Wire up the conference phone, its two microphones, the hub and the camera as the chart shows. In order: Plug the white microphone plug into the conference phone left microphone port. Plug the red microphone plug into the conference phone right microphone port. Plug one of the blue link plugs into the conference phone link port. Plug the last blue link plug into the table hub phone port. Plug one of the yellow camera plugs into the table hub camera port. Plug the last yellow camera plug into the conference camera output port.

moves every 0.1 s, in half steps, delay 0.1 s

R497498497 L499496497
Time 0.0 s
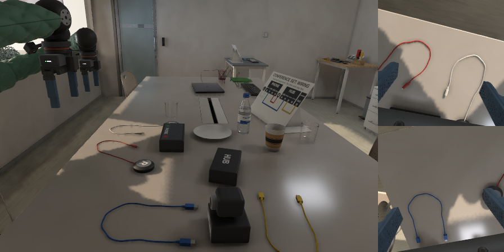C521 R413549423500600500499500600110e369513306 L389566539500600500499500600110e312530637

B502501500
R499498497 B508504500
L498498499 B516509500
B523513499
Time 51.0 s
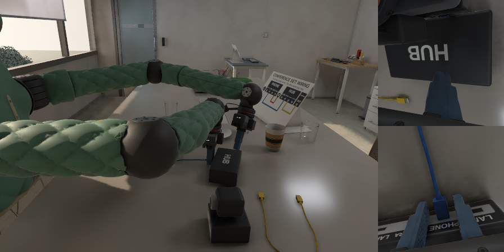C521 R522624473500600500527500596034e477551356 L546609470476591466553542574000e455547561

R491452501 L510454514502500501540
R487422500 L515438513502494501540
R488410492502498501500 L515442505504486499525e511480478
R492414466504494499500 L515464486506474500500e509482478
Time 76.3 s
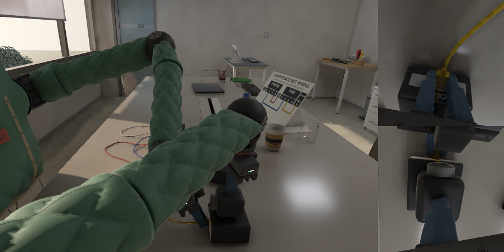C521 R527598386494598517464482592000e448550282 L511623386546589502497499600015e470516496

L497496501
hold
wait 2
R497506501 L497496501500500500519
R497492501
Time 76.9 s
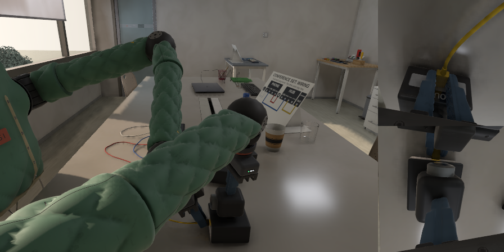C521 R527598386494598517464482592000e448550282 L511623386546589502497499600015e470515496

R497470501
R497452503
R495460503
hold
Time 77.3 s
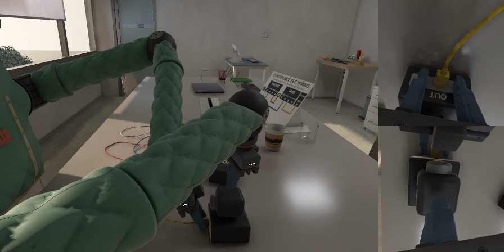C521 R527593386494598517464482592000e448548282 L511623386546589502497499600034e470515496

R497496501
hold
R499498502
hold
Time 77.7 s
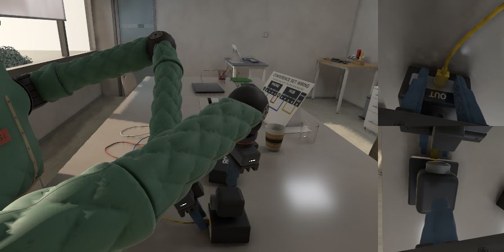C521 R527592386493598517464482592000e448548282 L511623386546589502497499600034e470515496

hold
L496498501
hold
hold
hold
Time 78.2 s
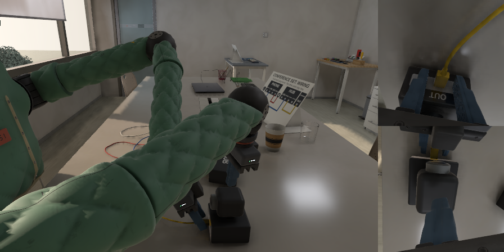C521 R527592386494598517464482592000e448548282 L510623386546589502497499600034e470515496

R500476500498500499534 L489476503
R500454494 L480452502e494482506
R496432488 L470426503e487464508
R486422479 L463414504e483458513
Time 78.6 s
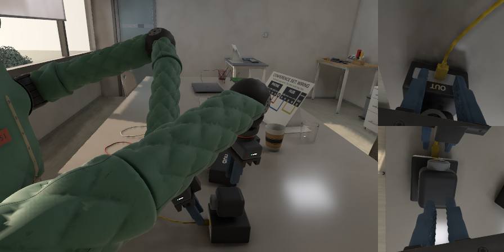C521 R527587385494598516464483592025e448546282 L508617386546589502497499600034e469512497

R465430465 L454408517e479454527
R444442452 L451408532e474454540
R436452445 L448408542e471454549
R439456450 L447410546e469456555
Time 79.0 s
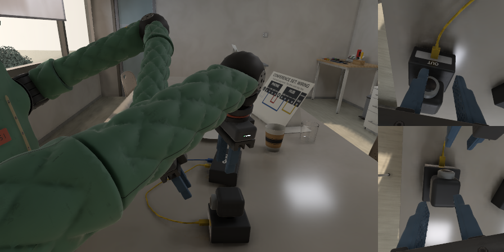C521 R519573377494599516464483592034e442541276 L499598390547588502497500600034e463500503

R453468463 L449416544e469460549
R466478474 L455420542e470464547
R482488490 L463438534e476474534
L473456523
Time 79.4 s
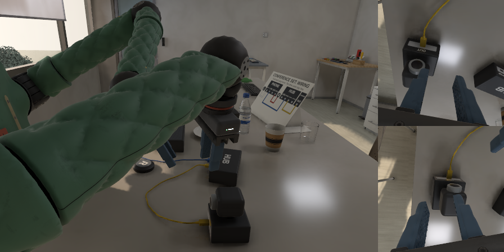C521 R510567369494599516464483592034e434539268 L489581399547588502497500600034e455489515

R497498501 L487478513
hold
L497498501
hold
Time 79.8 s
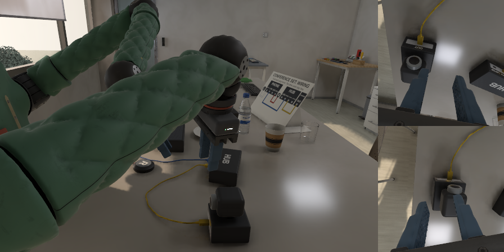C521 R510567369494598516464483592034e433539267 L487577401546589502497499600034e452486518

hold
hold
hold
hold
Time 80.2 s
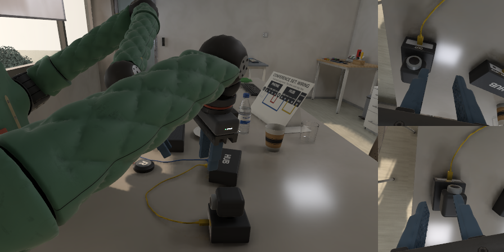C521 R510567369494598516464483592034e433539267 L486577401546589502497499600034e452486518

hold
hold
hold
hold
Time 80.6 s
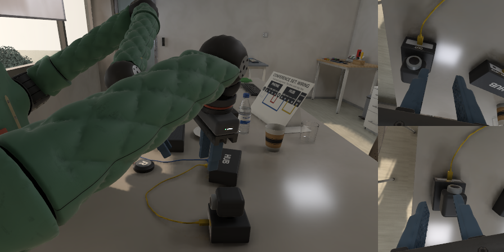C521 R510567369494598516464483592034e433539267 L487577401546589502497499600034e452486518

done
